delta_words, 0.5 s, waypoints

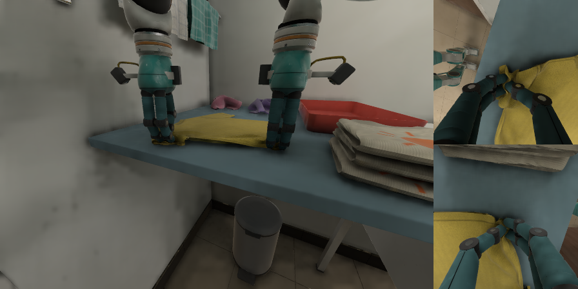R 118 103 264, 0 100 0, -35 0 -94, 0, tips 0 -7 145, 12 4 148, -12 5 147. L -109 103 298, 0 100 1, 7 -1 100, 0, tips 0 7 145, 12 -5 146, -12 -6 146. Base. Head 17 23. Camera 122, 0 39 92, 100 0 0

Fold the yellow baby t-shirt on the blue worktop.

R right 3 up 17 away 5 tipnear 1t500530481i500475484m500474485 L right 8 up 32 away 18 tipnear 1 cw 6t500471482i500523487m500523487
